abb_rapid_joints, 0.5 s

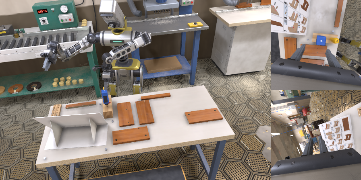R joints 25 59 12 115 52 -70 -72, 522 -420 414, 93 0 -36, -36 3 -93, 20. L joints 116 8 -117 69 125 -69 149, 528 -1 288, 8 -17 -98, -99 -14 -5, 70. Torso joints 462. Base. Camera 1705 442 1194, -77 -16 -62, -15 99 -7
T_ROB_R: MoveAbsJ [24.8,58.6,12.0,115.0,52.4,-69.9,-72.3], vmax, fine, tool0;
T_ROB_R: g_MoveTo 19.6;
T_ROB_L: MoveAbsJ [115.6,8.1,-117.3,69.0,125.2,-69.1,148.6], vmax, fine, tool0;
T_ROB_L: g_MoveTo 70.0;
Set_torso [461.5];
Set_base [0.0,0.0,0.0];

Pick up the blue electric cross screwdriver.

T_ROB_R: MoveAbsJ [24.7,58.6,12.1,114.9,52.5,-69.8,-72.5], vmax, fine, tool0;
T_ROB_L: MoveAbsJ [114.7,-1.3,-119.5,60.3,127.5,-78.5,157.4], vmax, fine, tool0;
Set_base [-0.1,0.0,0.0];
